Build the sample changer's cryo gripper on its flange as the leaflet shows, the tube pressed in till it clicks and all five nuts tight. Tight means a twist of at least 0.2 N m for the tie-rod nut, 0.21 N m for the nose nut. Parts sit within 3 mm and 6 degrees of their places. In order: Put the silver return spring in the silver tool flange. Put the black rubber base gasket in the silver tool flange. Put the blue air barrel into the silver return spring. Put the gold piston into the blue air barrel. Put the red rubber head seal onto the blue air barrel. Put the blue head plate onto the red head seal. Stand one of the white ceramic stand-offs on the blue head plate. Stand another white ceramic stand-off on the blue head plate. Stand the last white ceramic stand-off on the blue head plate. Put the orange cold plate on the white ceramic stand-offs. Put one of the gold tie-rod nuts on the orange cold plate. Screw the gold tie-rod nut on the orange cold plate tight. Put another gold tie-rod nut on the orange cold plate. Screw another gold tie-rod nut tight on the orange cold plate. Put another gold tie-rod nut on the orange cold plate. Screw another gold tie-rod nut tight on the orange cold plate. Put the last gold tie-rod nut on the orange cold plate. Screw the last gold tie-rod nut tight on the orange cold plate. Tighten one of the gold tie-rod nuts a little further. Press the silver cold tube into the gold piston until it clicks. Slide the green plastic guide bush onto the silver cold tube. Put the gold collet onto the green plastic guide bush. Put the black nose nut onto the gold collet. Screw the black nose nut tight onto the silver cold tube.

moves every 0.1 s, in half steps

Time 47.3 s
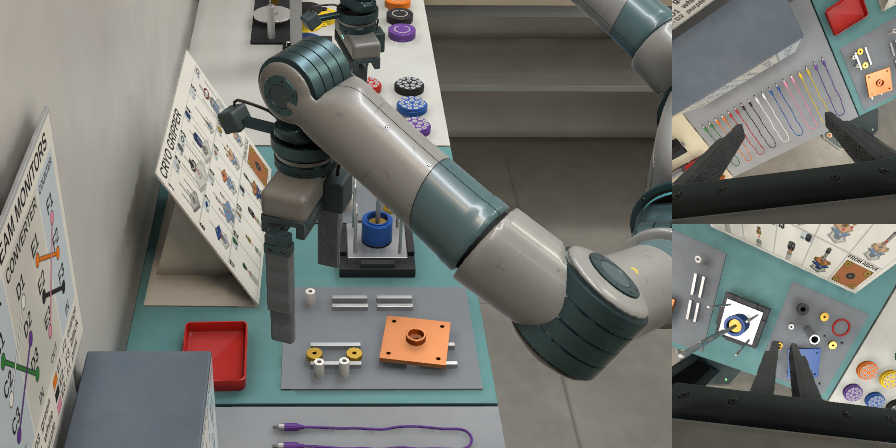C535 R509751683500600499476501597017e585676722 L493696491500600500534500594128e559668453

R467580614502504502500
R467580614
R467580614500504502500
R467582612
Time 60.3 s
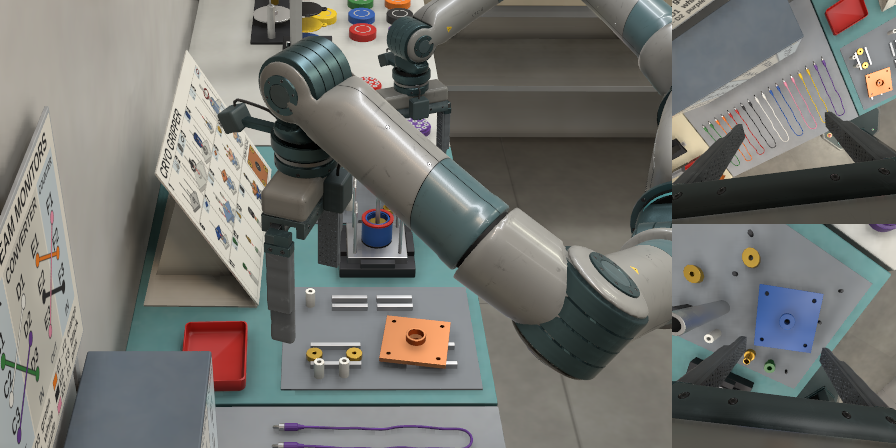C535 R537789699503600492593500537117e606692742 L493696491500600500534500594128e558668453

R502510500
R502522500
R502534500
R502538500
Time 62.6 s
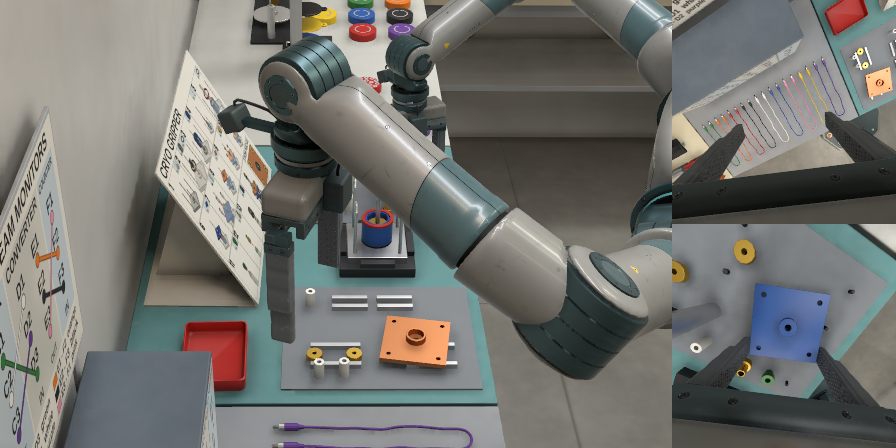C535 R537797699503600492593500537104e604697742 L493696491500600500534500594128e558668453

R502424500
R502392500e520448498
R502370500e523436495
R501360496500496500500e518434490
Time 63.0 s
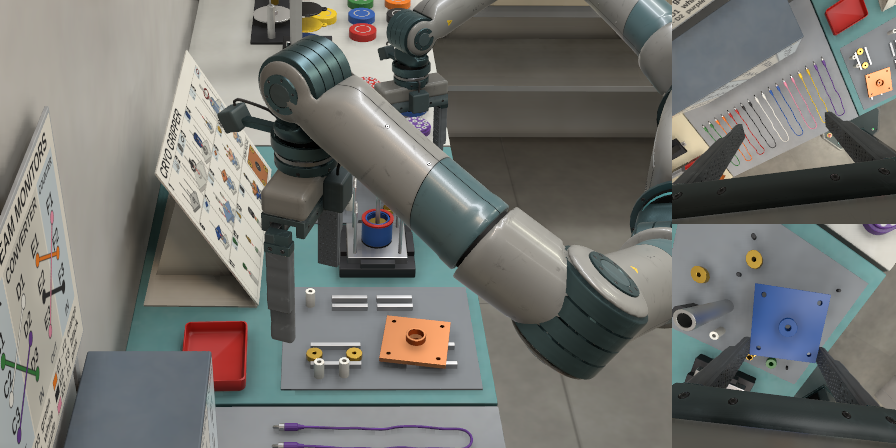C535 R536785699503600492593500537104e607690742 L493696491500600500534500594128e558668453

R501360484500488500500e509436484
R497366468502476502500
R494382452502464502500
R493400440505456503500
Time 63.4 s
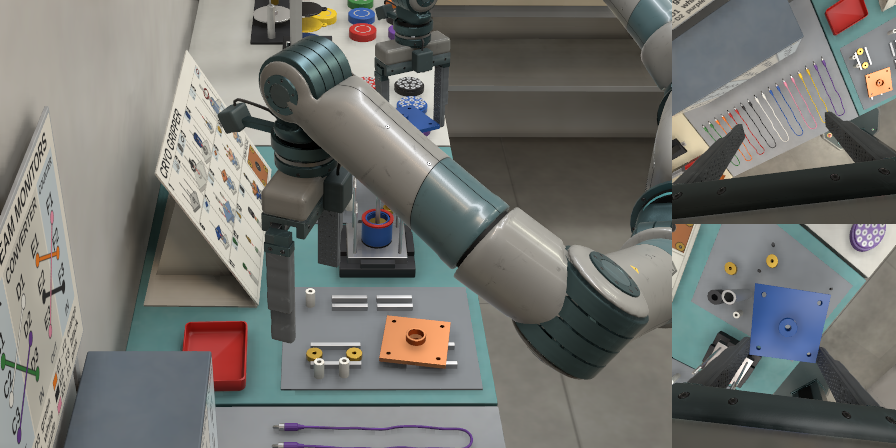C535 R536761695503600493589501547104e608679739 L493696491500600500534500594128e558668453

R492420434504452501500
R491432432505450503500
R491440432502450502500
R491444432503450503500
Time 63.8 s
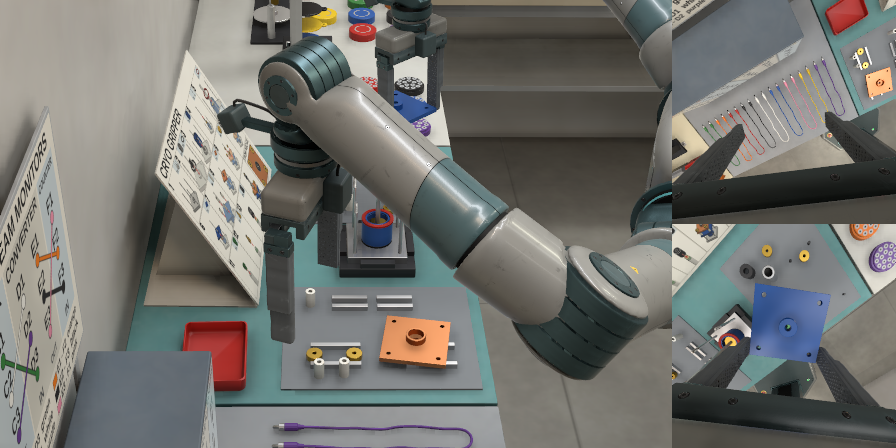C535 R534750685504600496575500567104e603673733 L493696491500600500534500594128e558668453

R491444432503450503500e463466461
R491444432503450503500e462466459
R489444433501450504500e462468459
R491446432501450504500
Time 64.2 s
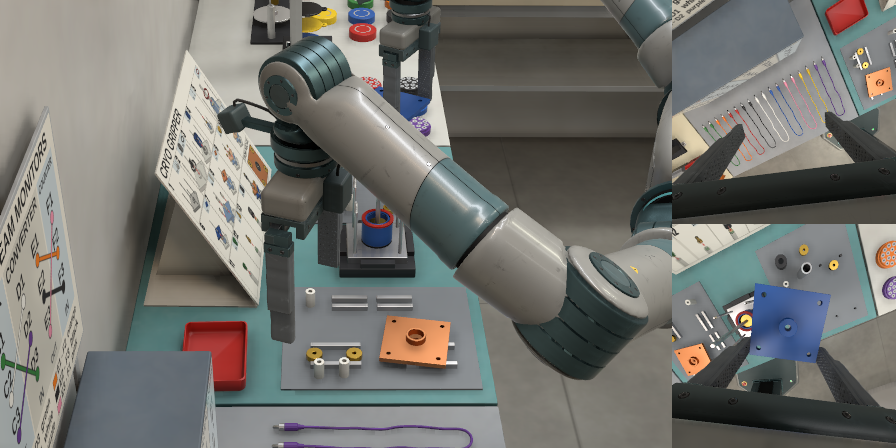C535 R532740673503600498550500587104e597667727 L493696491500600500534500594128e558667453

R489446433501450504500
R489446433501452504500
R489448433501452504500
R491454432501452506500
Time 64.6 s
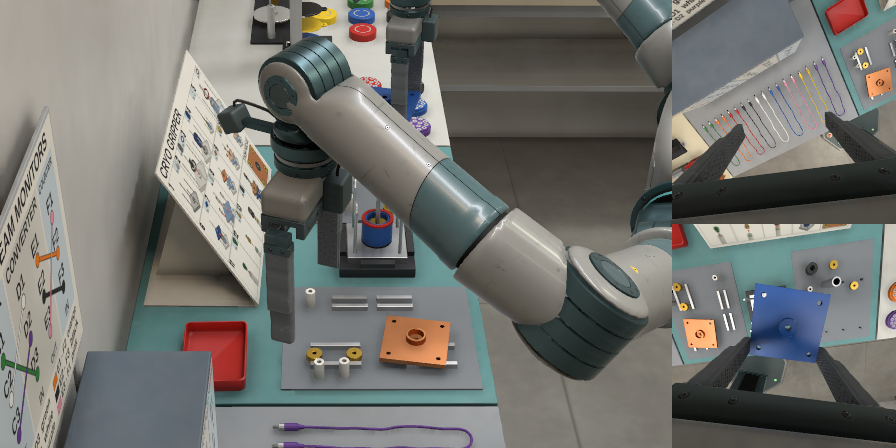C535 R530732661502600500523500597104e591663720 L493696491500600500534500594128e558667453

R493478440501456506500
R495504450501462504500
R497528468500474502500
R498536482
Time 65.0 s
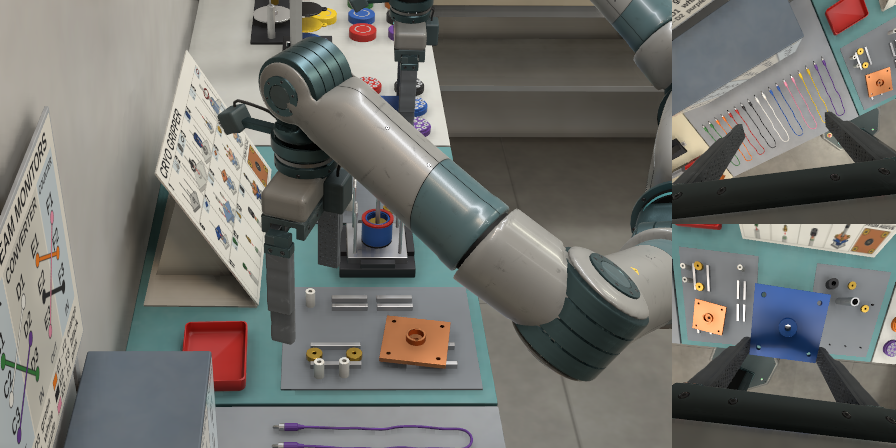C535 R529731652500600501501499600104e586663715 L493696491500600500534500594128e558667453

R501530494
hold
hold
hold
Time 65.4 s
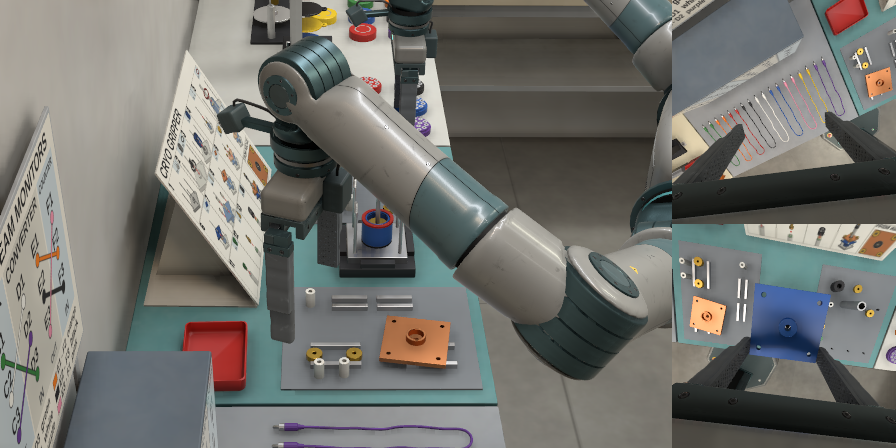C535 R529735651500600501499499600104e585665716 L493696491500600500534500594128e558667453

hold
hold
R502502502
R505508503
R505512503
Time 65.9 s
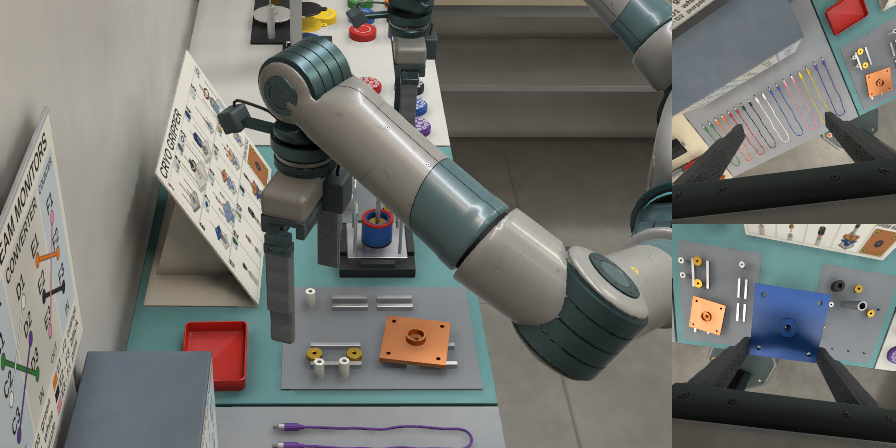C535 R529736651500600501499499600104e585665716 L493696491500600500534500594128e558667453

R503512503498500502500
R502512502
R502512502
hold
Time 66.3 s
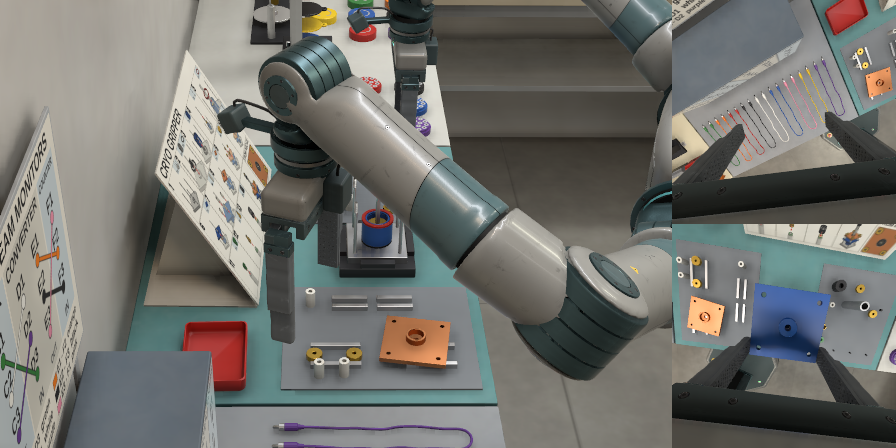C535 R529738652499600500499500600104e585667717 L493696491500600500534500594128e558667453

hold
hold
hold
R502514500e495502497
R502534500
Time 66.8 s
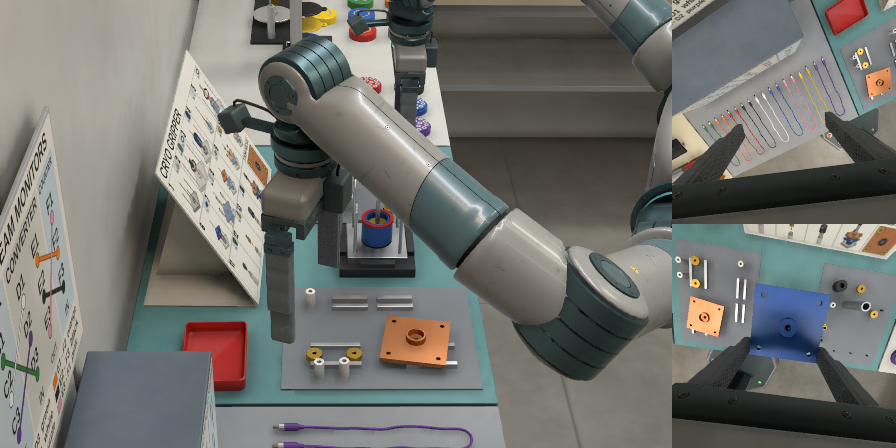C535 R529740652499600500499500600104e585667717 L493696491500600500534500594128e558667453

R502562502
R502584502
R504598501
R504598501
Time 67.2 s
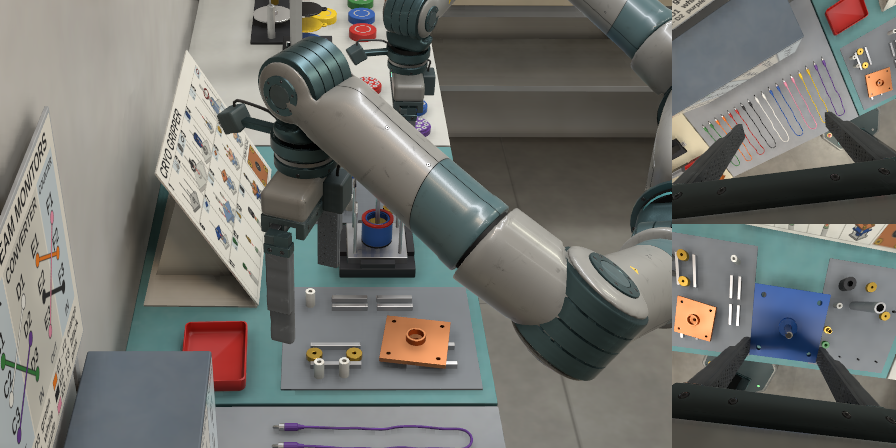C535 R529754652499600500499500600104e582673718 L493696491500600500534500594128e558667453

R504580499
R502556500
R502536500e489518498
R504526501e491514496
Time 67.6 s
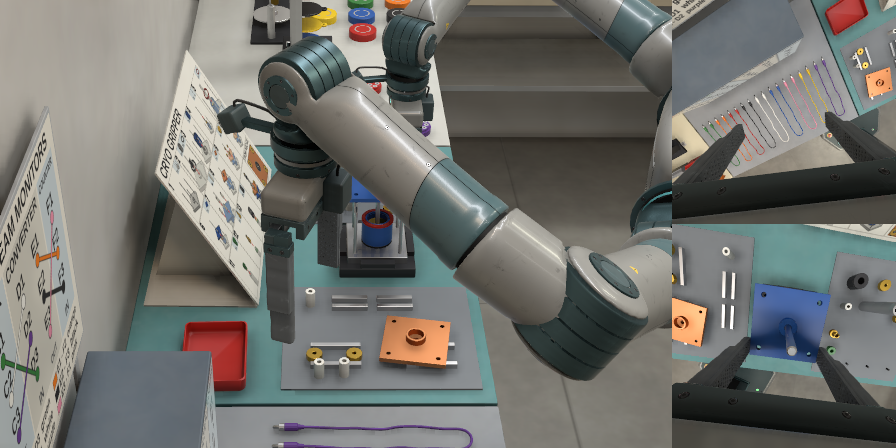C535 R529764651499600500499500600104e579679719 L493696491500600500534500594128e558667453

R502520502e493508495
R502516502
R502510502
hold
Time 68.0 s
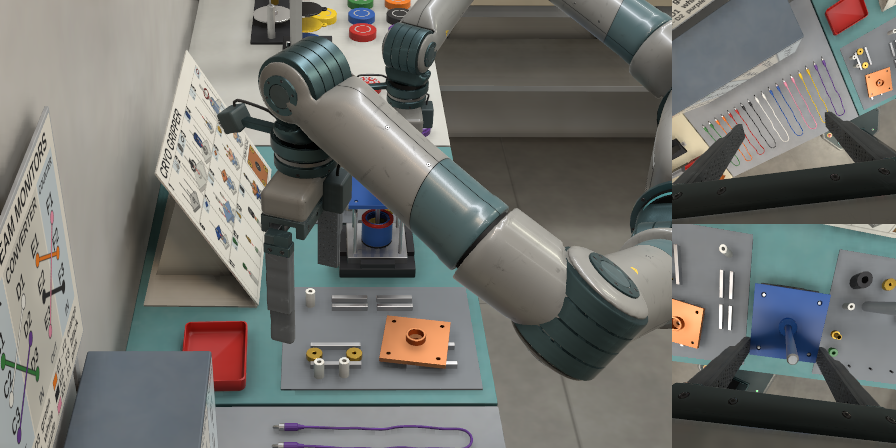C535 R529767651499600500499500600104e579680718 L493696491500600500534500594128e558667453

hold
hold
R502508502
R502522502
R502538502
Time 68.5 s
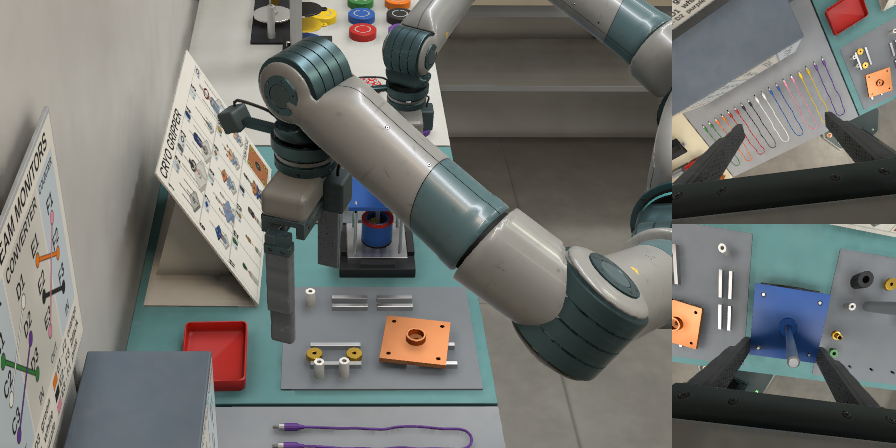C535 R529768652499600500499500600104e578681719 L493696491500600500534500594128e558667453

R502548500
R502550502
R502546502
R502536502
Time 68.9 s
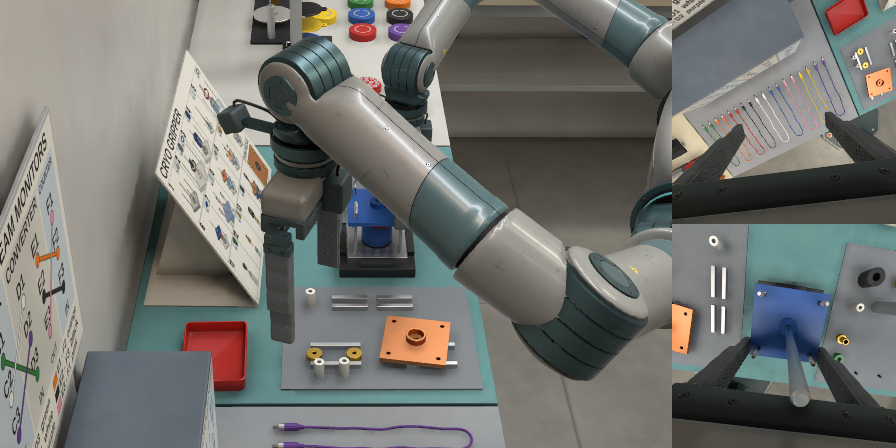C535 R529777652499600500499500600104e576686719 L493696491500600500534500594128e558667453

R502524500
hold
R502506502500500500510
R502500502500500500509
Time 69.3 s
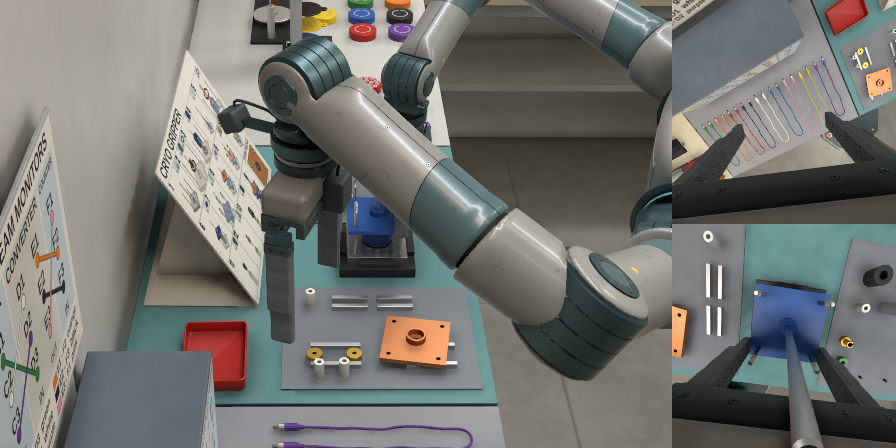C535 R529780651499600500499500600104e576688719 L493696491500600500534500594128e558667453

hold
hold
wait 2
R504482501
R504462501
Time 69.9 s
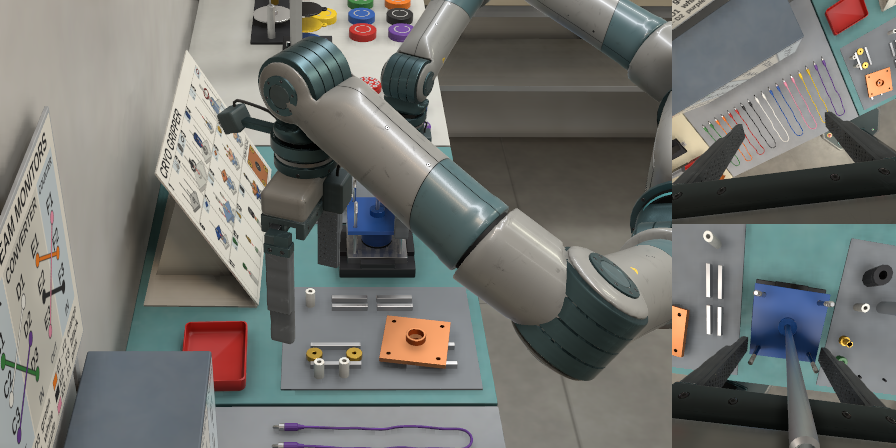C535 R529779652499600500499500600113e576688719 L493696491500600500534500594128e558667453

R502428500
R502402500e517446492
R502380500e523434491
R502370502e527430490
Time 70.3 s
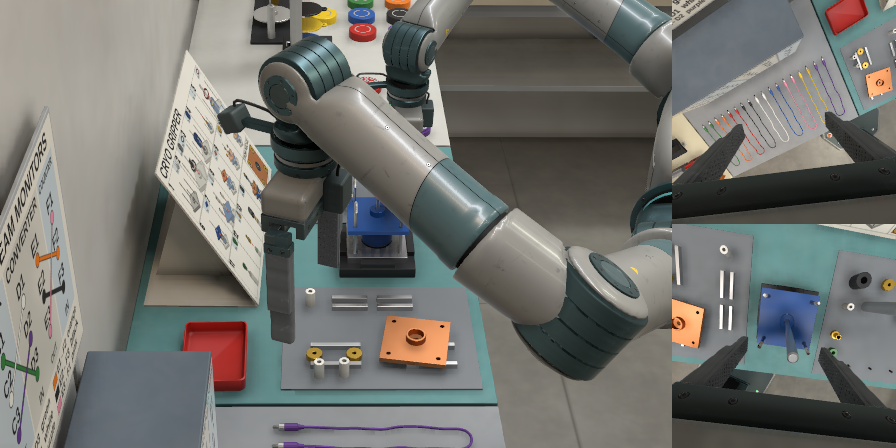C535 R529763651499600500499500600113e579680719 L493696491500600500534500594128e558667453

R502364502
R503364503
R496372511500498500500
R489386525500496500460
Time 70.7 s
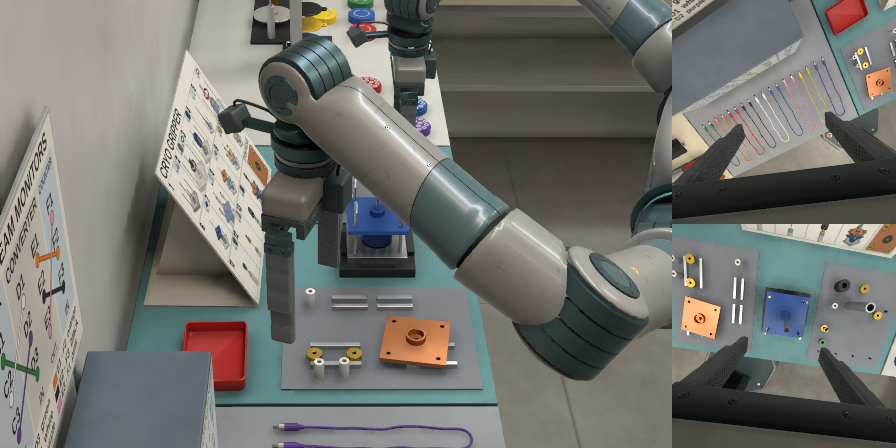C535 R528742652499600500498500600112e584669717 L493696491500600500534500594128e558667453

R472416551500494498460
R458446579500490498460
R444474600500488498460
R438490612500486500465e504524518
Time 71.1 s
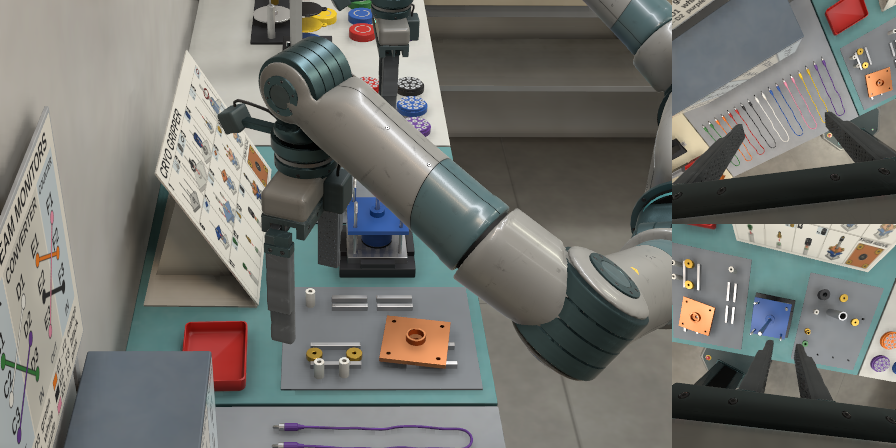C535 R521733664500600499493501600029e586668719 L493696491500600500534500594128e558667453

R435500616500486502500
R439508614502486502500
R447532597502488502500
R459558576502490500500
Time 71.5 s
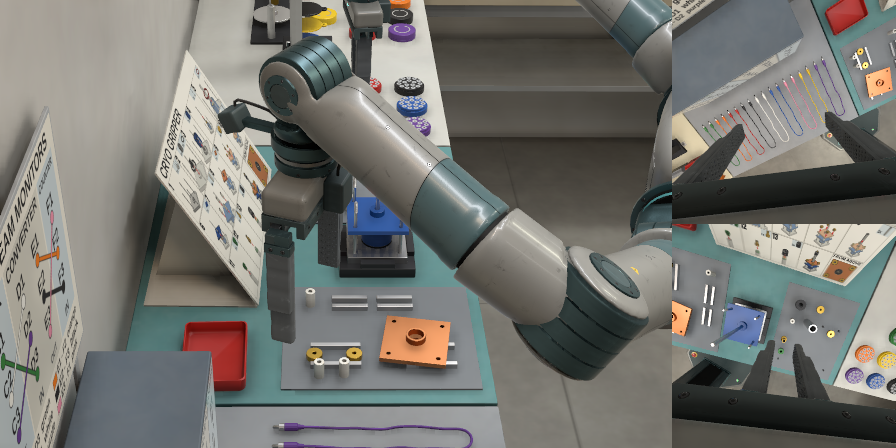C535 R512734680500600499486501599029e586673722 L493696491500600500534500594128e558668453

R476592548
R489616525
R498630511e487562517
R503634503e489560515
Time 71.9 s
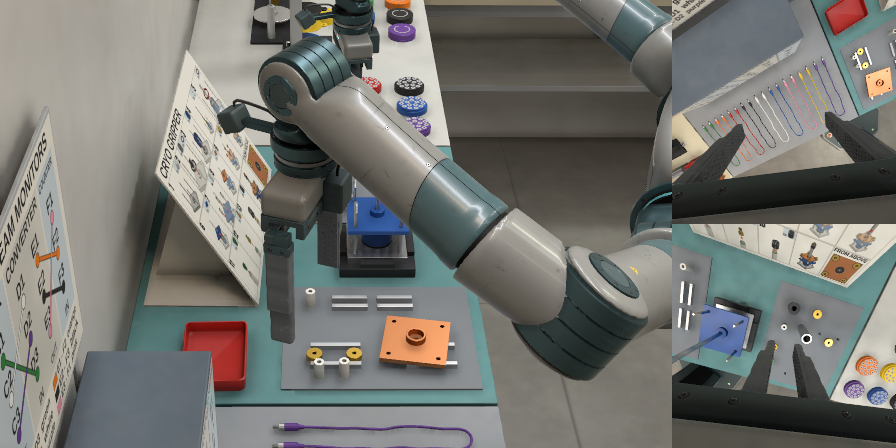C535 R508754686501600500483500599029e584682725 L493696491500600500534500594128e559668453

R502634502500500502500
R502634500
R502630500
R504622499
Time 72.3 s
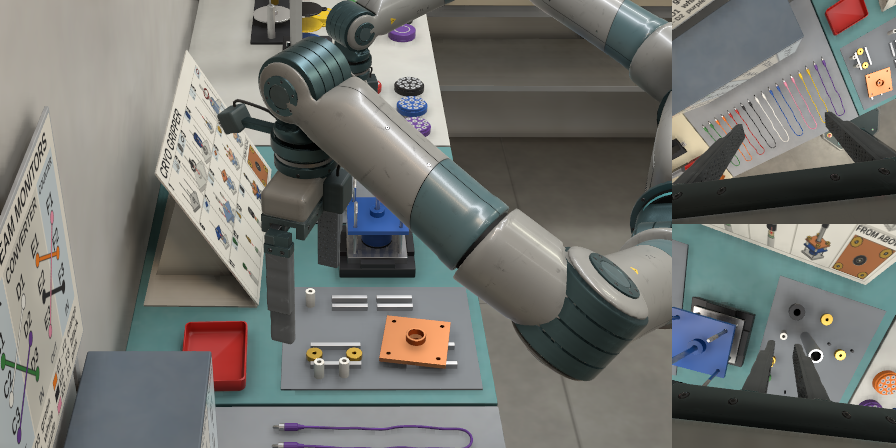C535 R508776686500600500483500599029e582693726 L493696491500600500534500594128e559668453

R504598501
R504570501
R502538502
hold
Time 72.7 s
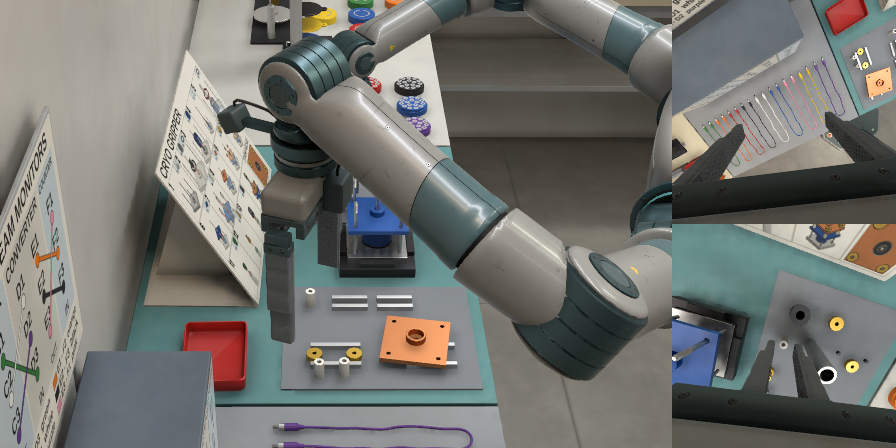C535 R508788686500600500483500599029e581700727 L493696491500600500534500594128e559668453

hold
hold
hold
R502510500
R502522500
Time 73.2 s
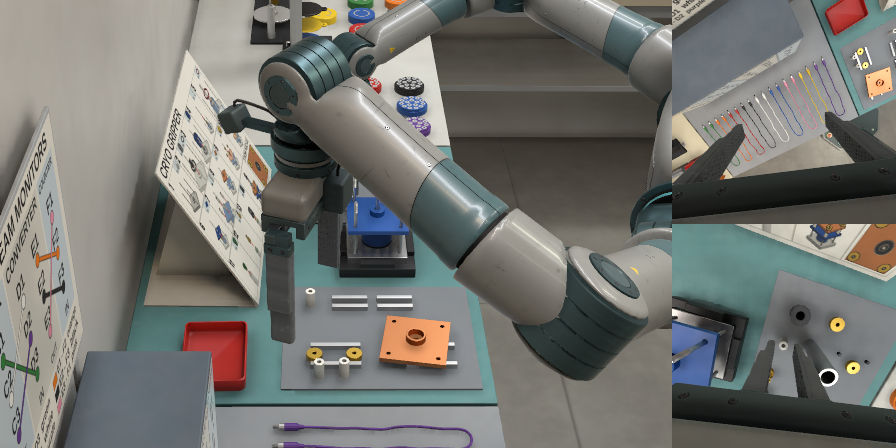C535 R508789686500600500483500599029e581701727 L493696491500600500534500594128e559668453

R504532499
R502532502
R502530502
R502526500
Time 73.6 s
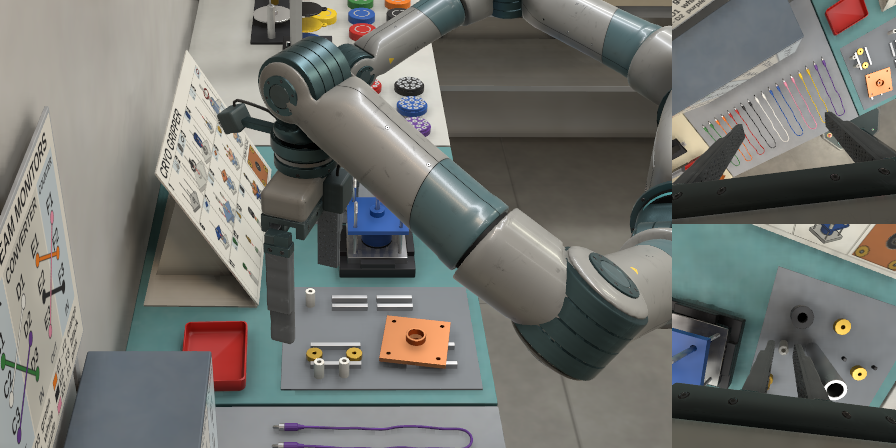C535 R508794686500600500483500599029e580704727 L493696491500600500534500594128e559668453

R502518500
hold
hold
hold
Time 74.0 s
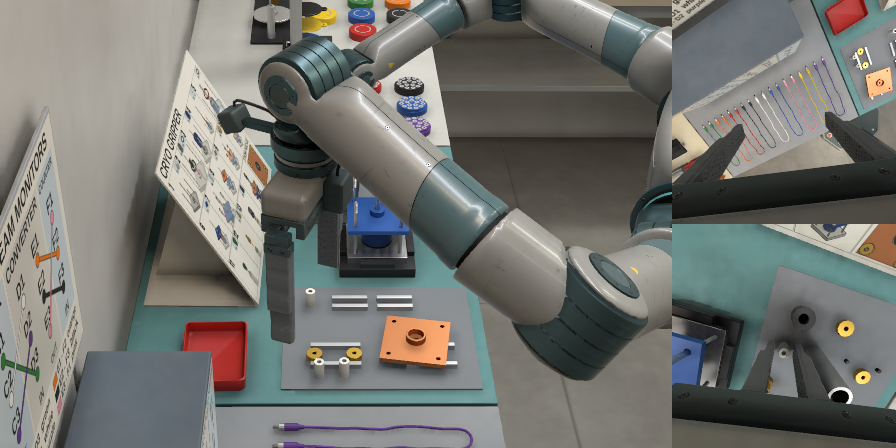C535 R508796686500600500483500599029e579705727 L493696491500600500534500594128e559668453

R502498502500500500478
hold
hold
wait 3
R504484499e500490498
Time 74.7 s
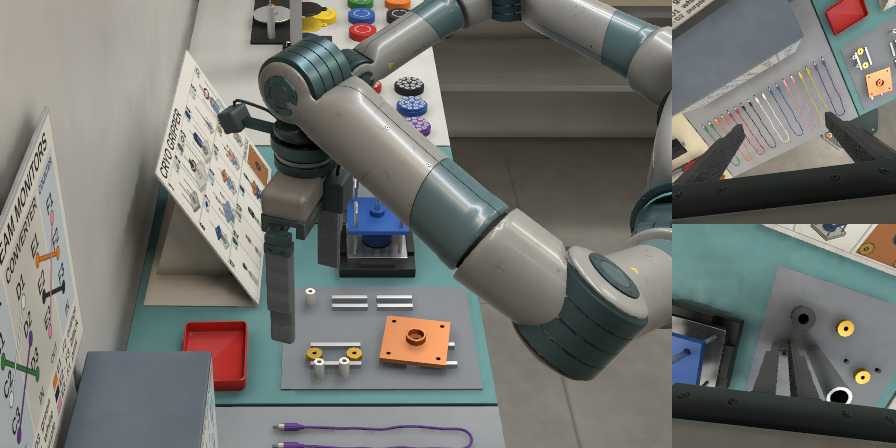C535 R508796686500600500483500599014e579705727 L493696491500600500534500594128e559668453

R504468499e502476498
R508440492
R517420482
R532408467500498500500
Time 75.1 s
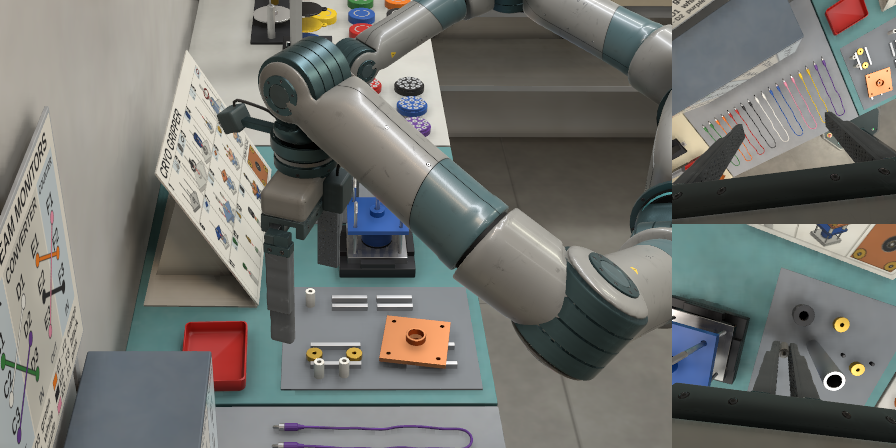C535 R509789685500600500483500599014e580700727 L493696491500600500534500594128e559668453

R545406451
R555408441
R558408436
R559408432
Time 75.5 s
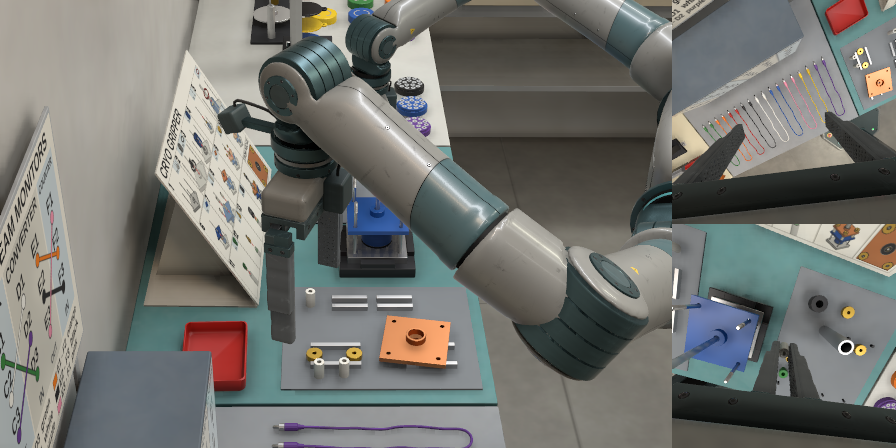C535 R516774676499600500482500598014e584691727 L493696491500600500534500594128e559668453

R559410432500498498500
R556416437e507446486
R551422444e507448484
R542438456e505458487
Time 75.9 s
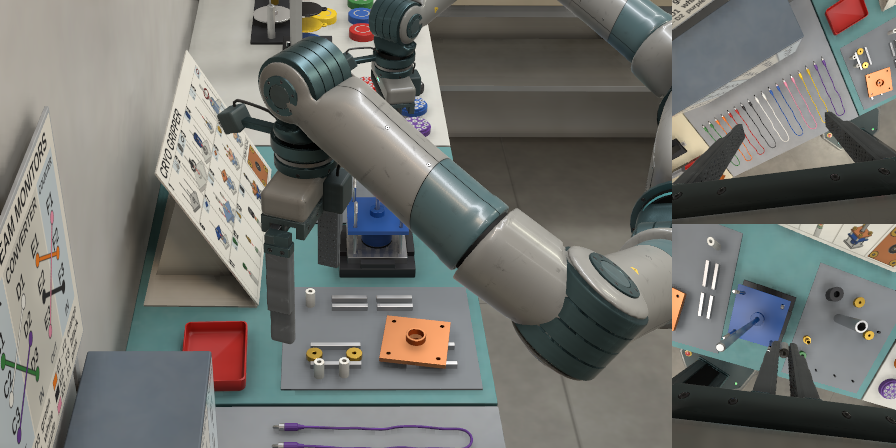C535 R525760666499600500482499598014e585682725 L493696491500600500534500594128e558668453

R530454467e502470489
R519474482
R510488492
hold
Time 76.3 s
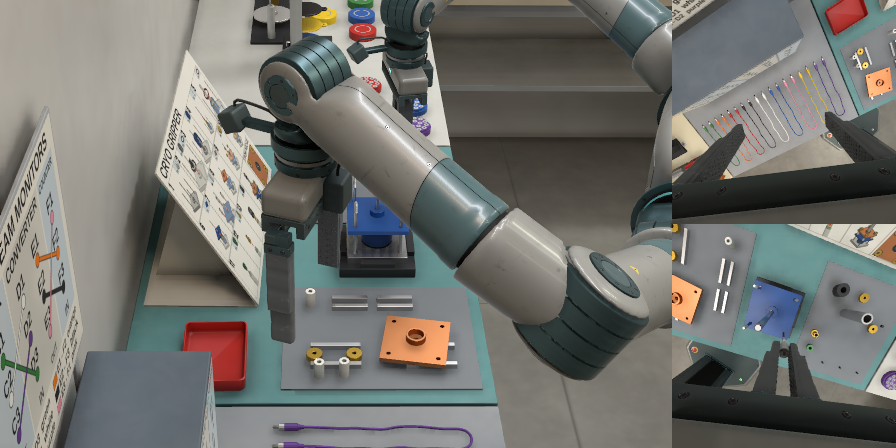C535 R529754661500600500482500598014e586678724 L493696491500600500534500594128e558667453

hold
hold
R502512502
R502526502
R502534502
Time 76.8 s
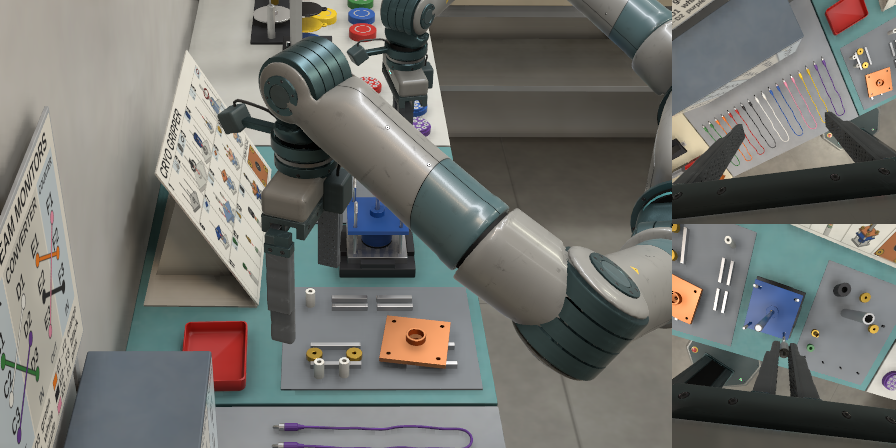C535 R529755661500600500482500598014e586678724 L493696491500600500534500594128e558667453

R502534502
R502530500
R502524500
R502520502
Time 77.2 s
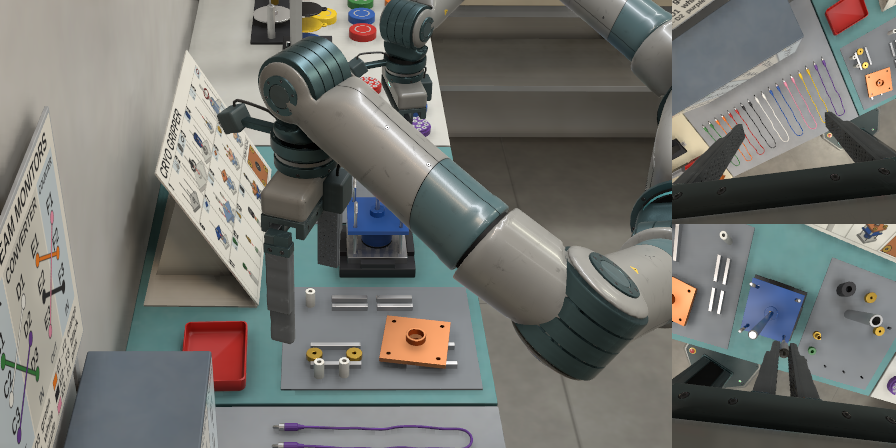C535 R529761661500600500482500598014e584681725 L493696491500600500534500594128e558667453

R502518502
R502512502
hold
hold
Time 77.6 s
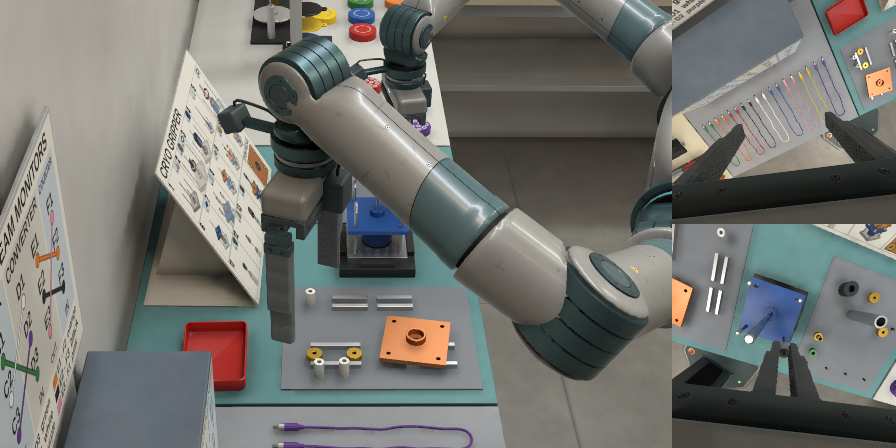C535 R529764661500600500482500598014e584683725 L493696491500600500534500594128e558667453

hold
R502514502
R502532502
R502548502
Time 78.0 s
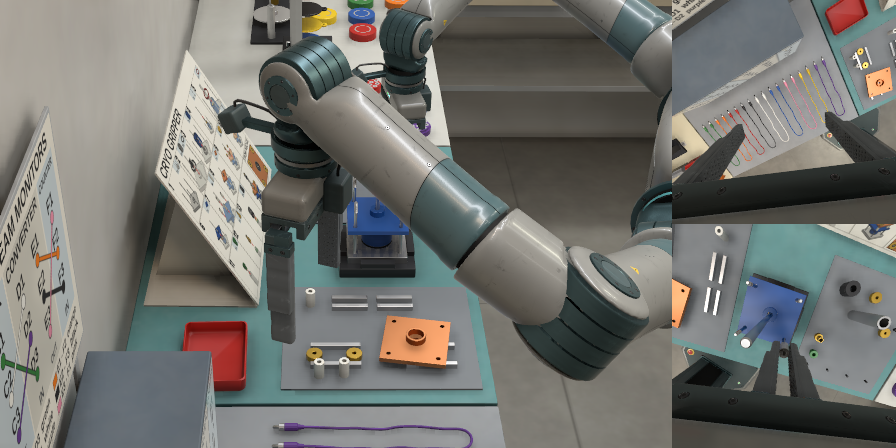C535 R529767661500600500482500598014e584684725 L493696491500600500534500594128e558667453

R504554501
R504548501e492524502
R504534499498498502500e494516499
R502520500
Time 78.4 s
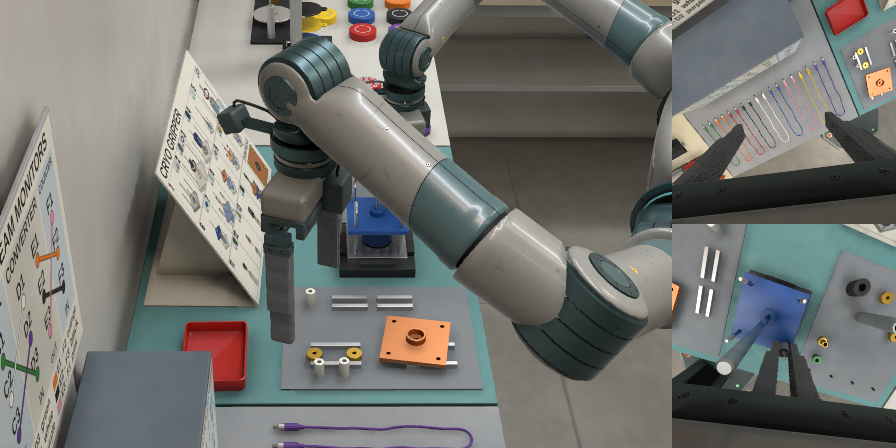C535 R529774661500600500481500598014e582688725 L493696491500600500534500594128e558668453

R502508502500500500510
R502502502500500500500
hold
hold
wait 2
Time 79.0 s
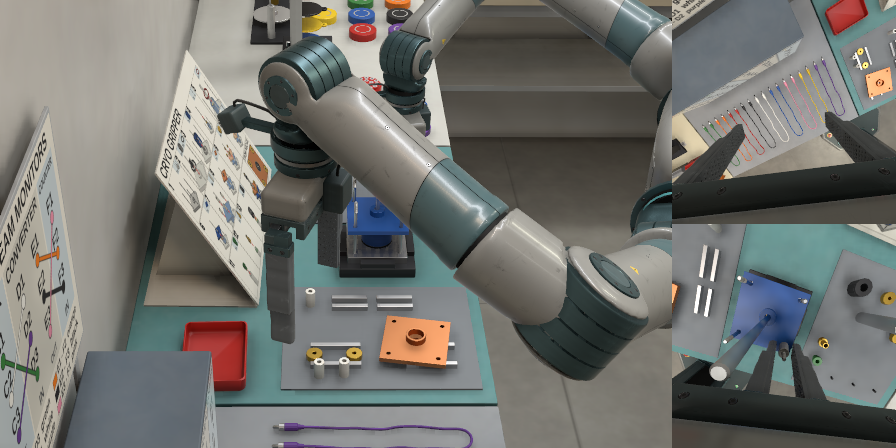C535 R529775661500600500481500598024e582688725 L493696491500600500534500594128e558667453

R502482502
R502460502
R502426502
R502400502
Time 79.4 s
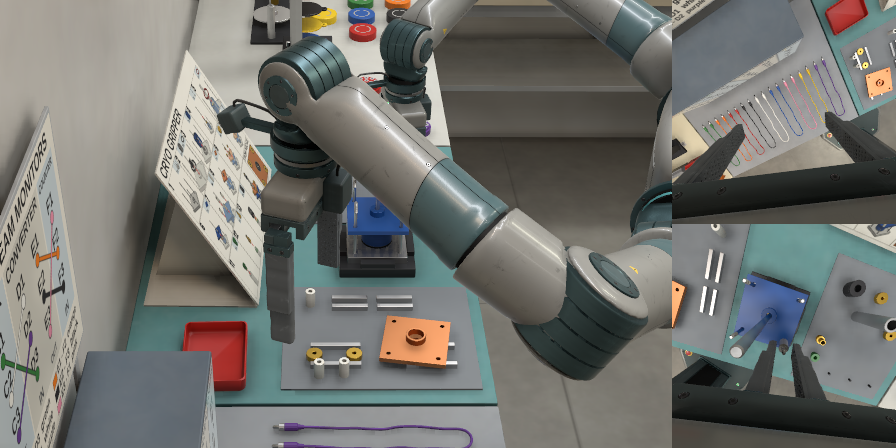C535 R529768661500600500481500598024e583686725 L493696491500600500534500594128e558667453

R502378500
R502366500e519434486
R502360498e519432482
R496362493500500500504e513432475
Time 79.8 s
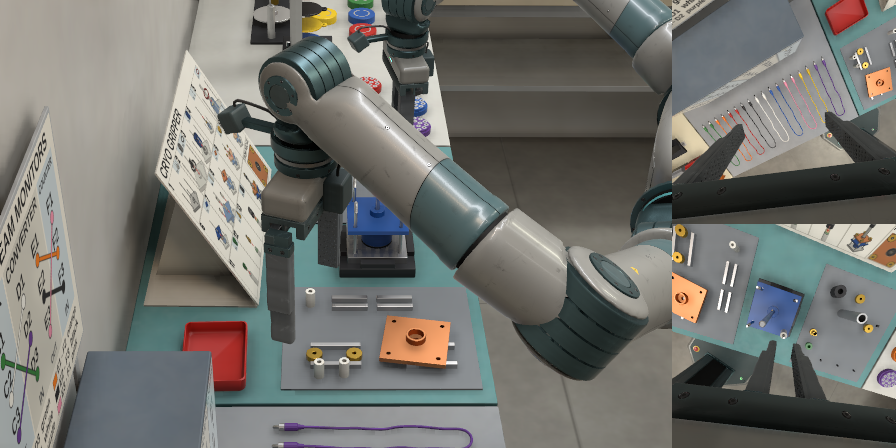C535 R529746661499600500481500598024e587675724 L493696491500600500534500594128e558668453

R485382477500502500500e494442462
R469408460500504500500e472452447
R449448435500506500500e444470428
R433484416500508500500e424486414
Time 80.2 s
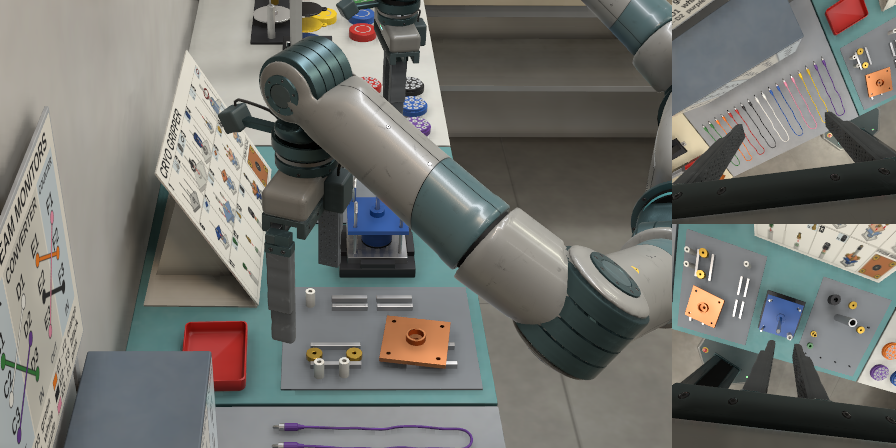C535 R523732654500600500483500599028e584667716 L493696491500600500534500594128e558667453

R422512402500510500500e412502405
R416528397500510500500e410512399
R416534397500510500500e412520394
R416536397500508502500e417524391
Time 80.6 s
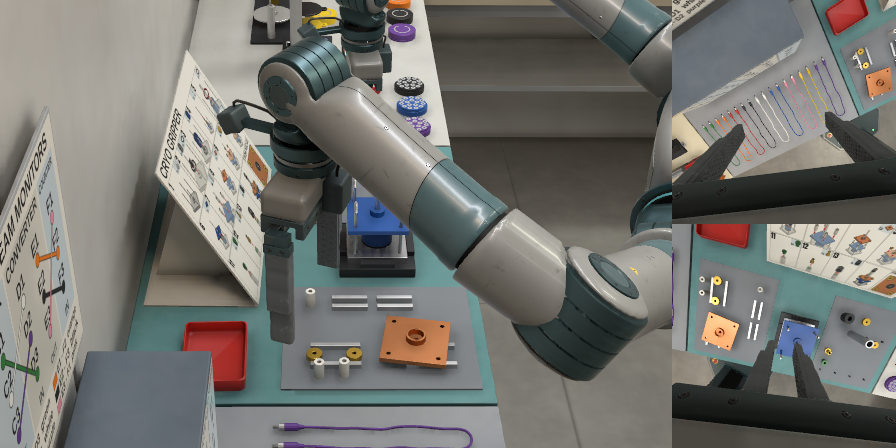C535 R509736637501600500489500599028e570667700 L493696491500600500534500594128e558667453

R416538397498510502500e421530388
R419544399498510502500
R425562410498508502500
R436584424501506504500
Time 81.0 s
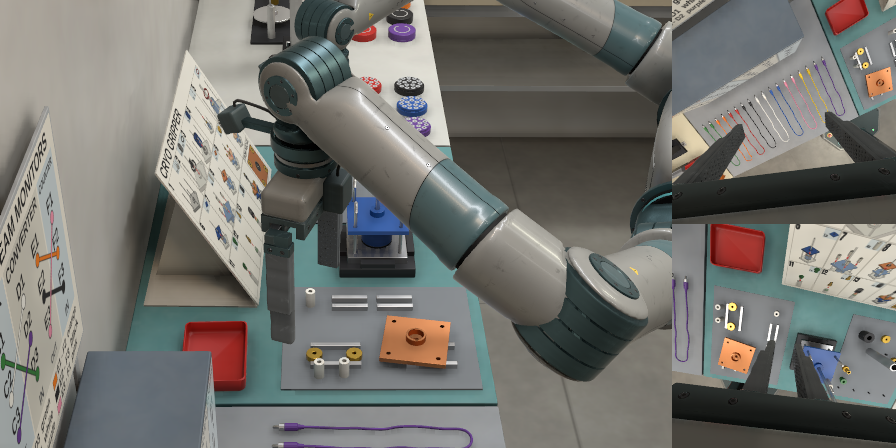C535 R496745620501600500494500600028e558673682 L493696491500600500534500594128e559667453

R456608446501504504500
R475624469
R489634486498502502500
R497636497
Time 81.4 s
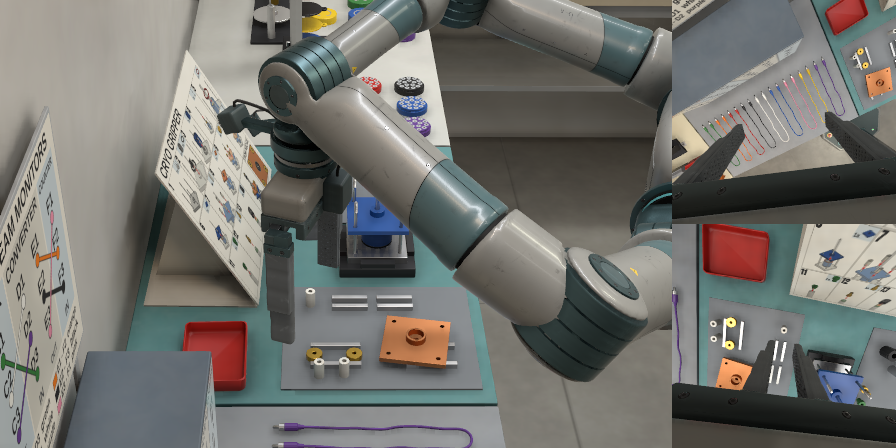C535 R491762615500600500495500600028e552684675 L493696491500600500534500594128e559667453

R500634500
R502624500
R504600499
R504572499
